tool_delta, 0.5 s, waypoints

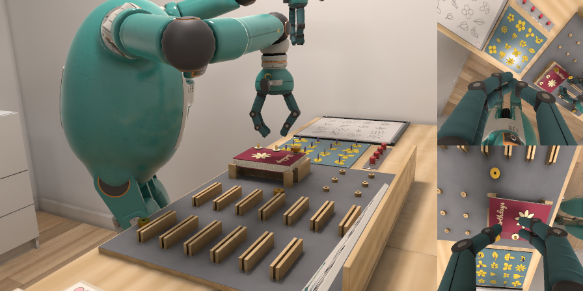R 124 239 1002, 0 100 -1, -93 0 36, 26, tips 0 -22 145, 12 21 146, -12 21 146. L 229 38 1281, 0 100 0, 1 0 -100, 0, tips 0 5 144, 12 -4 147, -12 -4 147. Base. Camera 375, -1 26 97, 100 5 0

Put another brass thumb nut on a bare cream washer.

R556483500500500601501t500500500i500501500 L500500500t500499499i500503499m500503499
